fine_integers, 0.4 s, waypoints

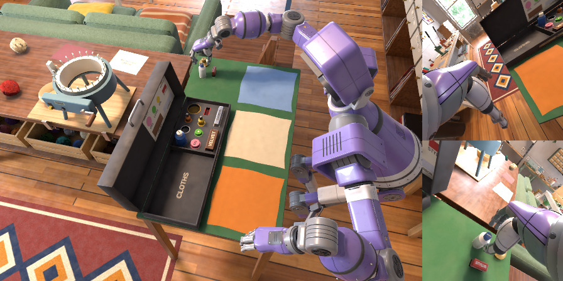R 682 -343 96, 0 0 -100, 100 -5 0, 46, tips 15 17 125, 24 77 125, 6 77 125, -10 40 66. L 325 482 208, 0 0 -100, -100 0 0, 96, tips 15 12 123, 21 -106 124, 4 -106 125, -13 -107 122. Base. Camera 401 717 1096, 13 -53 -84, -98 -18 -4
68165,-34329,9561,-22791,-21603,43,4555,1489,1670,12459,2396,7718,12516,606,7732,12546,-990,4016,6568,32521,48240,20785,-22213,22214,-4,9600,1501,1199,12309,2112,-10567,12423,397,-10620,12530,-1256,-10690,12154,0,0,0

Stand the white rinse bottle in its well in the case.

68256,-34293,9071,-22784,-21606,23,4550,1487,1604,12459,2395,7723,12514,604,7739,12543,-988,4023,6530,32509,48242,20785,-22215,22214,-2,9600,1500,1199,12308,2112,-10566,12423,397,-10620,12530,-1256,-10690,12154,1,1,0
